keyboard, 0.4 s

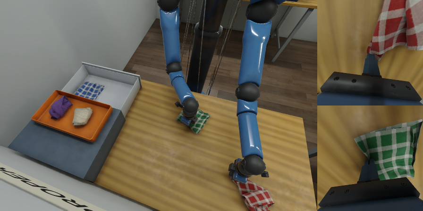R 144 864 416, 7 100 5, 61 -8 79, 2. L 342 871 130, 0 100 0, -41 0 -91, 0. Base. Camera 885, -3 84 54, 100 4 0

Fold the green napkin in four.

R> d1 r9 w1 k1 L> r9 z6
